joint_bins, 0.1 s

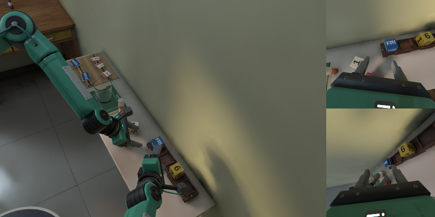R joints -62 107 44 117 -139 8 121, 624 -315 158, 74 51 -44, -17 -49 -86, 66. L joints 106 -5 -125 89 -126 48 86, 654 -148 71, 65 -22 -73, -47 -87 -16, 66. Torso joints 635. Camera 296 -626 894, 48 47 -74, 75 -66 7

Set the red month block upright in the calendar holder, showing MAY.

134 131 116 126 141 105 134 153 130 134 129 127 160 122 88 153 128
